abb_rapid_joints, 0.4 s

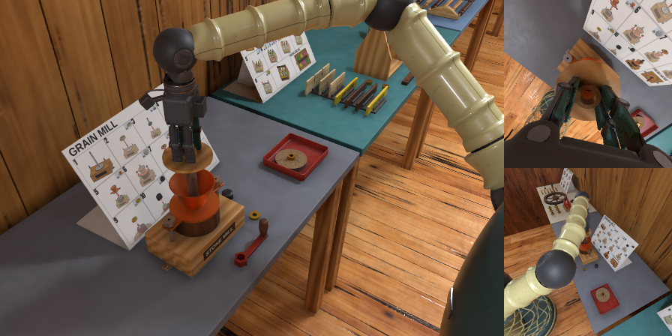R joints 131 27 58 85 -53 -85 36, 798 -103 297, 0 0 -100, 17 -99 -1, 38. Torso joints 557. Base. Camera 398 615 903, 25 -73 -63, -95 -33 0
MoveAbsJ [130.6,26.8,58.5,84.9,-53.3,-84.5,36.5], vmax, fine, tool0;
g_MoveTo 38.1;
Set_torso [557.5];
Set_base [0.0,0.0,0.0];

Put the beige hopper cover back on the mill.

MoveAbsJ [129.4,27.6,57.7,87.0,-54.8,-82.4,37.2], vmax, fine, tool0;
g_MoveTo 28.3;
